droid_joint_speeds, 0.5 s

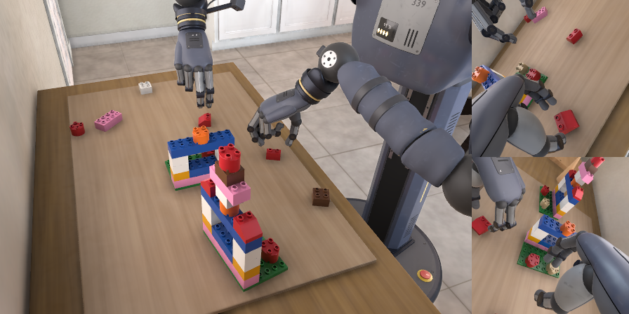R joints 104 63 -108 112 106 -47 -20, 494 -196 135, 1 1 -100, 47 88 1, 44, tips 15 17 124, 24 76 125, 6 76 125, -10 41 65, -22 39 59. L joints 60 21 -76 123 39 -82 49, 400 -57 59, 0 0 -100, -72 69 0, 44, tips 15 -17 124, 23 -76 125, 6 -76 125, -10 -40 66, -21 -39 59. Torso joints 630. Base. Camera 902 474 576, -47 -63 -62, -81 59 1

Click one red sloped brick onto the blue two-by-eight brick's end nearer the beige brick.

[-0.23, 0.42, -0.11, 0.18, -0.21, 0.17, -0.12, 0.54, 0.000, 0.000, 0.000, 0.000, 0.000, 0.000, 0.000, 0.000, 0.000, 0.000, 0.000, 0.000, 0.000, 0.000, 0.000, 0.00, 0.00, 0.00, 0.00, 0.00, 0.00, 0.00, 0.54, 0.000, 0.000, 0.000, 0.000, 0.000, 0.000, 0.000, 0.000, 0.000, 0.000, 0.000, 0.000, 0.000, 0.000, 0.000, 0.000, 0.000, 0.000, 0.000]
